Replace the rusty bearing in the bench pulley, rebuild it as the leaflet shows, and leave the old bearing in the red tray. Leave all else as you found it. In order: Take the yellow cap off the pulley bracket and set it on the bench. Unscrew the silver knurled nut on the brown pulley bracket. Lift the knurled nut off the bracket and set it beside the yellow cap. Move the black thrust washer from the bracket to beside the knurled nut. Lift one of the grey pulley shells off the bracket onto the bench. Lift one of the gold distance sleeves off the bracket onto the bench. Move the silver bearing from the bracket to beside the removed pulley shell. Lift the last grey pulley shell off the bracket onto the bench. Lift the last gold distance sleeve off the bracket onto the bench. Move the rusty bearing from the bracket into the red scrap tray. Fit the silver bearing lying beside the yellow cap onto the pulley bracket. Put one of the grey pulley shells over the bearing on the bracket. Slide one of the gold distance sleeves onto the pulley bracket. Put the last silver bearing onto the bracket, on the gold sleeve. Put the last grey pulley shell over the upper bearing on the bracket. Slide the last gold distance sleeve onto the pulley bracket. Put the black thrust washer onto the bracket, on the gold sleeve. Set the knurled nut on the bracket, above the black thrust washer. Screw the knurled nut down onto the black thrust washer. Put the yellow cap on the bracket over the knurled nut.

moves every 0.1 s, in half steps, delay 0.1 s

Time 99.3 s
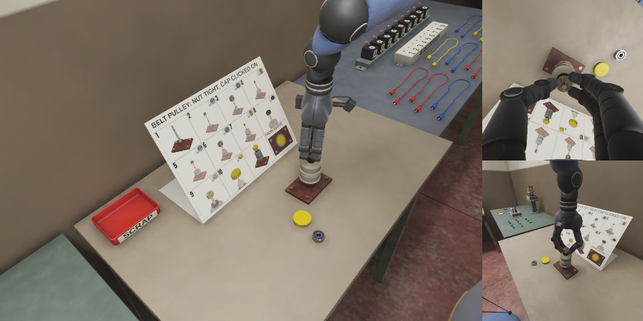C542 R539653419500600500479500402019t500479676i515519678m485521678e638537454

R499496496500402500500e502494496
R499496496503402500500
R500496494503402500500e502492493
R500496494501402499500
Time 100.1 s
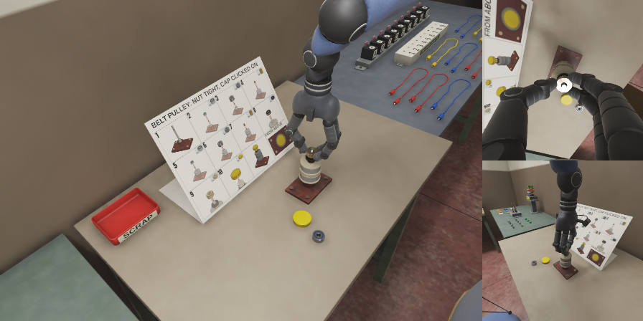C542 R538653418500600500594500466019t500479676i515519678m485521678e637533451

R502496493501400499500e503494494
R503496494500402500500
R503496494500402500500e506494495
R503496494501402499500
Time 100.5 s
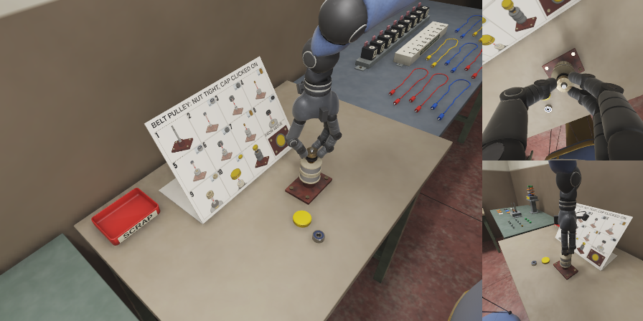C542 R538653418500600500593500536019t500479676i515519678m485521677e637531449

R503496494501400499500e503490494
R504496496500400500500
R504496496500402500500e507494496
R504496499501402499500
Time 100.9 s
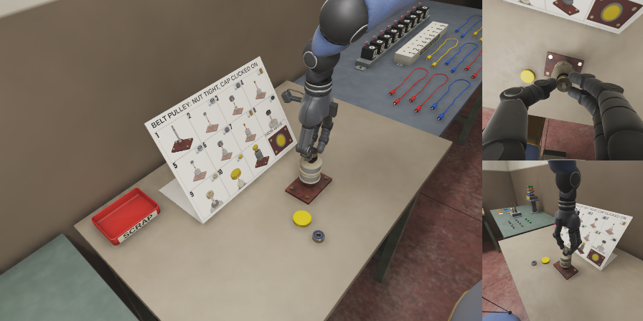C542 R538653417500600500546500589019t500479676i515520678m485521677e638529448

R503496497501406499500t500510496i500492497m500493498
R503496497500420500500t500502499i500498499m500498499e505526520
R504496499500448500500t500499500i500501500m500501500
R501496499500498500500t500497500i500502500m500502500
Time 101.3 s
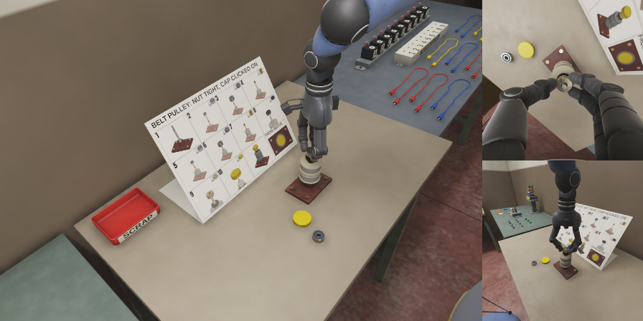C542 R539653417500600500481500598020t500479676i515520678m485521678e638529448

R500496497500544500500t500497500i500503500m500504500
R499498496500578500500t500497500i500504500m500504500
R499498499500594500500m500502500e500514508
R499498499500598500500
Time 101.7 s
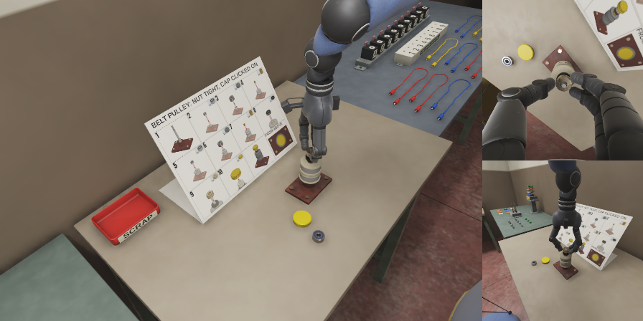C542 R539653417500600500502500600027t500475677i515523678m485524678e638532450

R497496497500598500500t500499500i500502500e500512508
R499496496500600500500t500499500i500501500m500501500
R499498499500598500500e501512510
R500498500500598500500t500499500
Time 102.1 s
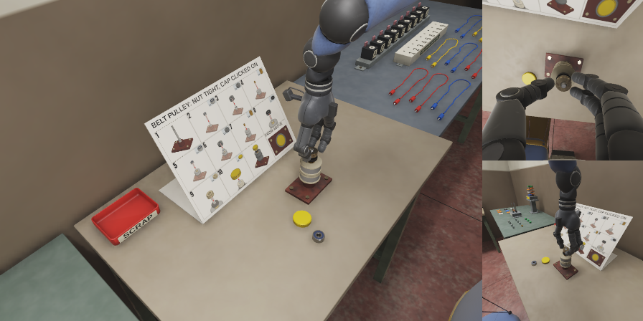C542 R538653418500600500568500574030t500473677i515526678m485525678e637534451

R499498499500598500500e502512509
R500498497500598500500
R501496499500598500500e504512507
R501496499501600501500
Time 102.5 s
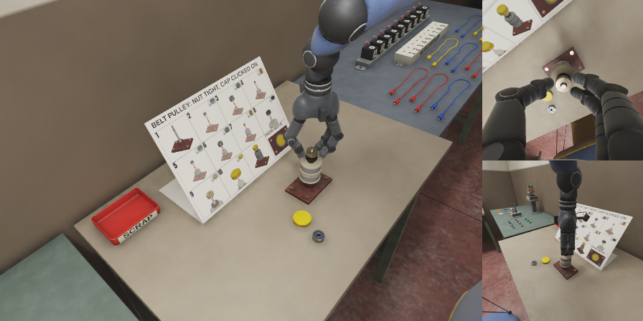C542 R538653418500600500599500511031t500472677i515526678m485526678e637536453

R501498499501598501500e504512510
R500498497499596501500
R501498499499596501500e504512507
R501498499500596500500e503498497
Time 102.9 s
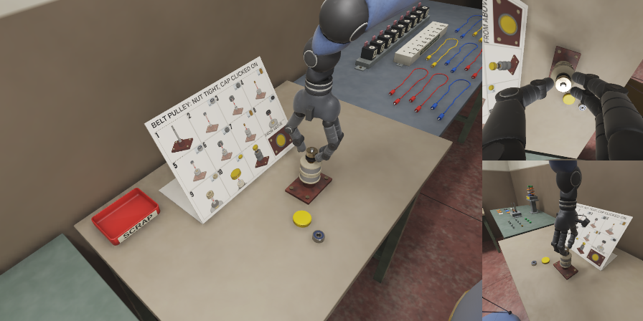C542 R538653418500600500582500443031t500472677i515526678m485526678e638538454

R501496499500598500500e503494494
R502496496500596500500
R503498497499598501500e505512509
R501498499499598501500
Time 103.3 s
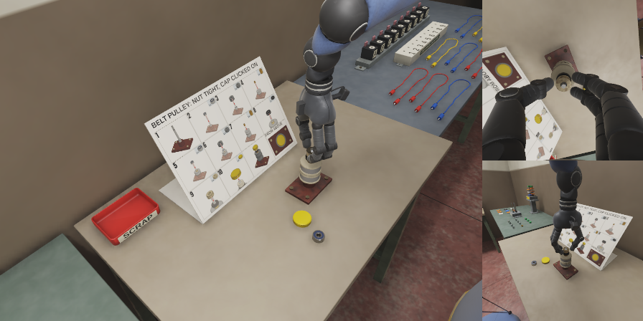C542 R539653418500600500526500403031t500472677i515526678m485526678e638537454

R503498497500598500500e504510507
R502498496500598500500
R502496496500598500500e504512507
R502496496499600501500
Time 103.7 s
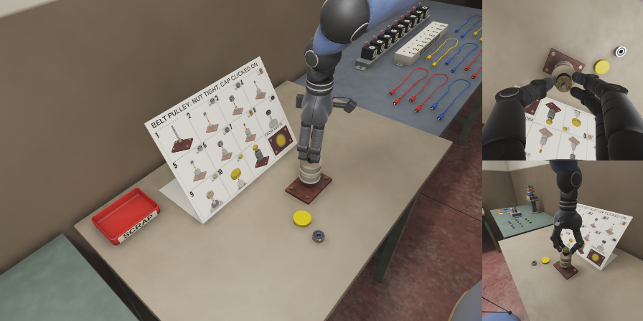C542 R539653418500600500457500410031t500472677i515526678m485526678e638539455

R502498496499598501500e504512507
R502498496500598500500
R502498496500598500500e501510507
R500498494500598500500t500501500i500499500
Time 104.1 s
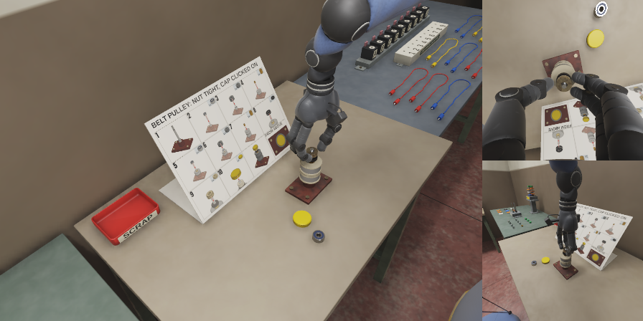C542 R539653418500600500408500461031t500472677i515526678m485526678e638541456

R500496494499590501500t500505500i500495500m500491500e504512507
R499496496499576501500
R500498497500550500500t500505500i500495500m500496500
R500498497500522500500t500505500i500495500m500501500
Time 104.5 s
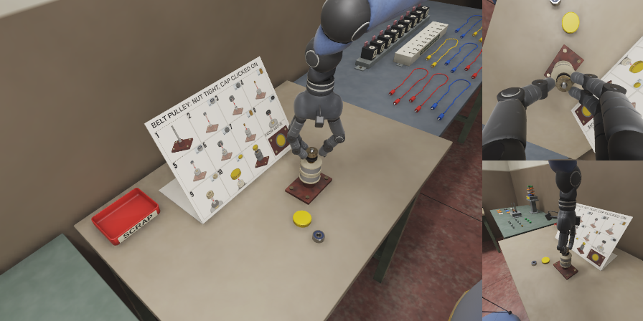C542 R539653418500600500403500524024t500476677i515523678m485522678e638542457

Rt500503499i500498499m500497499
Rt500508497i500494498m500491498
Rt500509496m500490497
R500498497500484500500t500513495i500489496m500488496
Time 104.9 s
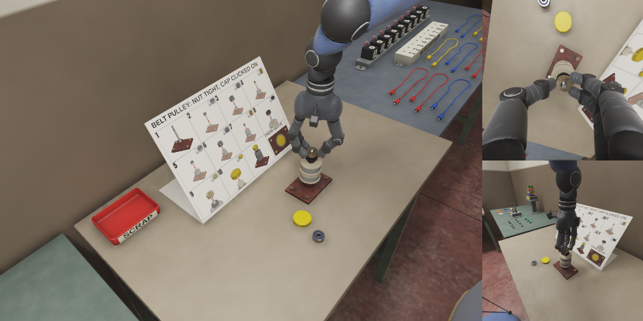C542 R539653418500600500406500533021t500478677i515521678m485521678e638543457

R500498497500460500500t500515494i500488496m500487496e504498499
R501496499501434499500t500516494i500487496m500486496
R501496499501416499500t500517493i500487495m500486495e504494496
R501498499501404499500t500519492i500485494m500484494
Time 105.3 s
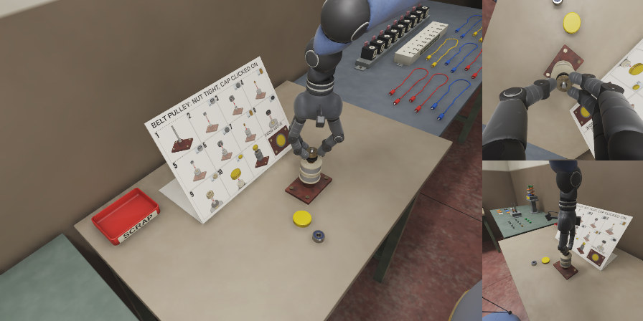C542 R539653418500600500400500507019t500479676i515520678m485520678e638542457

R500496497500402500500t500521491i500484494m500482493e506498497
R500496497500400500500t500522491i500483494
R500496497501402499500t500522490m500482493e503494497
R500496497501402499500
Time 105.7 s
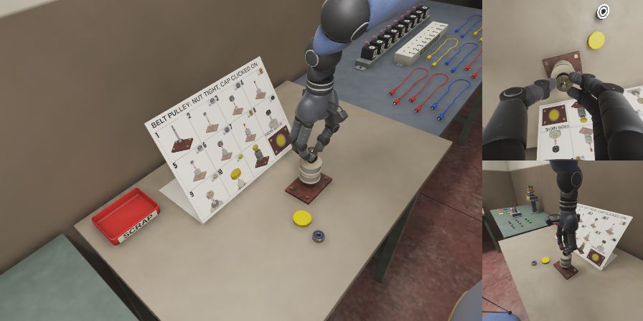C542 R539653418500600499419500441018t500479676i515519678m485519678e639541456

R500496497501402499500e500492497
R500496497501400499500
R499496496503400500500e502492496
R499496496501400499500
